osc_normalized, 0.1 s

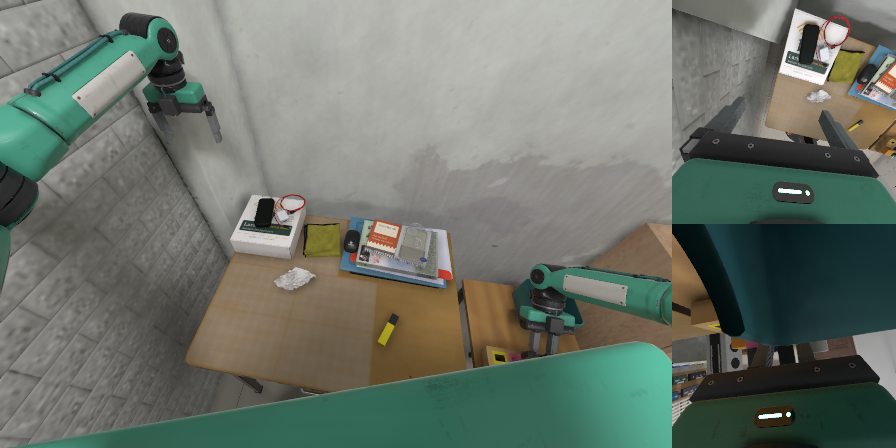R 245 -580 72, -74 23 -64, -30 -95 1, 29. L 773 246 474, 1 1 -100, -20 -98 -1, 110. Base. Head -8 50. Camera 132 -13 859, 63 -9 -77, -15 -99 0

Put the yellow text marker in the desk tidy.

[0.024, -0.009, 0.038, 0.000, 0.000, 0.000, 0.48, 0.000, 0.000, 0.000, 0.000, 0.000, 0.000, -1.00, 0.000, 0.000, 0.000, 0.000, 0.000]
